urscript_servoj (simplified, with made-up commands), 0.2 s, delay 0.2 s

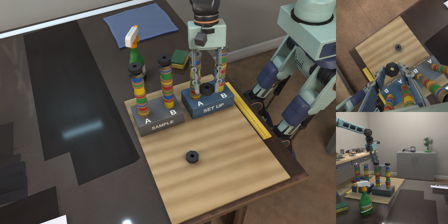R joints 21 47 65 92 -38 58 -26, 537 252 248, 6 24 -97, 97 -24 0, 42. Torso joints 380. Camera 767 851 834, -12 -67 -74, -96 26 -8
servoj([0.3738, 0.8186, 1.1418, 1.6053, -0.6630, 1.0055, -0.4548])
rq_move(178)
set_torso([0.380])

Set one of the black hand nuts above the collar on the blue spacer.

servoj([0.6003, 0.8339, 1.3133, 1.5527, -0.6102, 1.2316, -0.8970])
rq_move(194)
set_torso([0.381])
